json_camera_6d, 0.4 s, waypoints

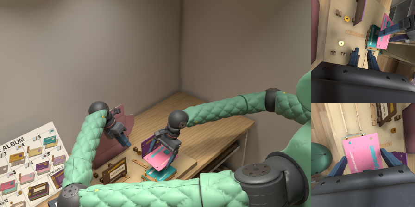R 18 244 1554, -38 84 39, -72 -53 44, 99. L -136 185 1556, 52 73 44, 68 -3 -74, 25. Camera 1942, -2 -86 -51
{"right": {"position": [0.018, 0.244, 1.554], "rotation": [-0.575, 0.113, -0.810, -0.724, -0.532, 0.439], "gripper": 0.099}, "left": {"position": [-0.136, 0.185, 1.556], "rotation": [0.528, -0.680, 0.509, 0.675, -0.028, -0.737], "gripper": 0.025}}

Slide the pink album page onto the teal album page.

{"right": {"position": [0.020, 0.271, 1.561], "rotation": [-0.627, 0.072, -0.776, -0.741, -0.361, 0.566], "gripper": 0.089}, "left": {"position": [-0.179, 0.201, 1.575], "rotation": [0.600, -0.666, 0.444, 0.733, 0.234, -0.639], "gripper": 0.025}}
